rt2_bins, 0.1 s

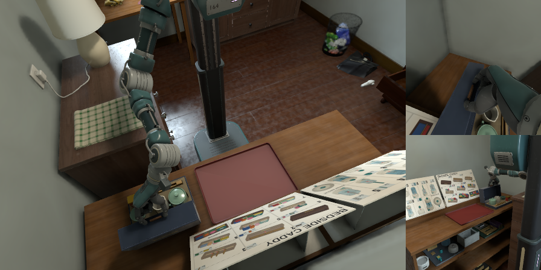R 618 -450 181, 46 1 -89, 1 -100 0, 34, tips 15 13 124, 15 81 125, 6 44 74, -10 40 66, -22 39 60. Base. Camera 884 -289 902, -58 10 -81, 33 94 -11

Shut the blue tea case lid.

0 128 128 128 128 128 128 187 128 128 128 128 128 128 128 128 128 128 128 128 128 128 128 128 128 128
